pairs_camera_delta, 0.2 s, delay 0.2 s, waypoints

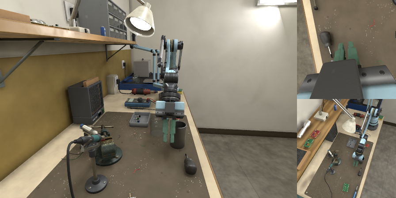R 66 132 516, -8 96 -26, -99 -4 14, 12. Camera 367, 0 -95 -32

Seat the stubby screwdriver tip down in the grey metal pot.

position x=+68 y=+3 z=-15 rotation rx=-0.9 ry=+2.3 rz=+1.1 grip=+49
